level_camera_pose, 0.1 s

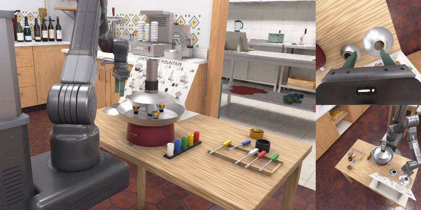R -181 349 1370, -5 100 -4, -42 1 91, 70. Base. Camera 1219, 1 29 96, 100 -3 0
R455587593495600496458501591070 B500500500

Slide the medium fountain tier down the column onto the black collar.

R451595600499600499453500588070
